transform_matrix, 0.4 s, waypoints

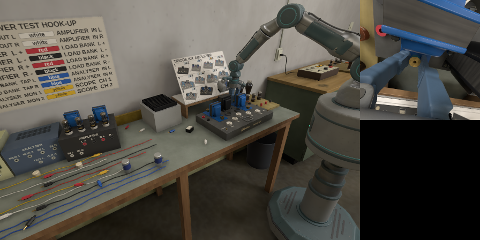R 657 12 55, 2 6 -100, 30 95 6, 24. Base. Camera 107 1128 589, 61 -63 -49, -74 -67 -7
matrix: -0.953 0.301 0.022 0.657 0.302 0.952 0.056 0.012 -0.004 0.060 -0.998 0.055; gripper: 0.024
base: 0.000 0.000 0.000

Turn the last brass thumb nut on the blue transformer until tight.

matrix: -0.866 0.499 0.043 0.659 0.500 0.864 0.058 0.011 -0.008 0.072 -0.997 0.055; gripper: 0.039
